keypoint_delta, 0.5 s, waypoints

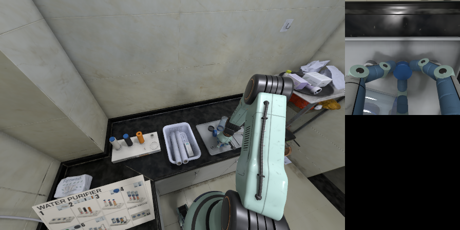R 363 798 424, 0 100 0, -97 0 25, 25, tips 0 -20 145, 18 10 146, -18 10 145. Base. Head -16 48. Camera 827, 0 74 67, 100 0 0

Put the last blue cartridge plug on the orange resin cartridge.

R496478500488500504516500496t500521489i474485483m526485483 B500500500 E498500
